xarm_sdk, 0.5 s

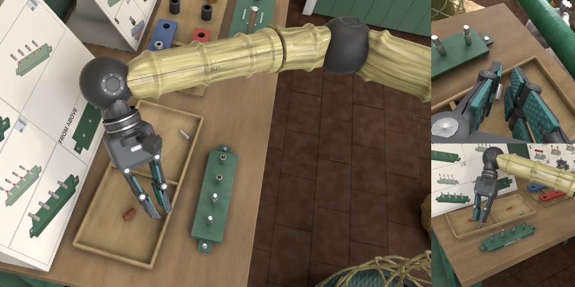R 738 200 53, -62 35 -71, 49 87 1, 16. Camera 555 418 755, 19 -47 -86, -86 -50 9
arm.set_servo_cartesian([737.9, 200.3, 52.8, 179.6, -45.0, 151.3])
arm.set_gripper_position(119)

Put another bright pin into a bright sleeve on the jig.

arm.set_servo_cartesian([738.5, 200.0, 40.9, 179.6, -45.0, 151.2])
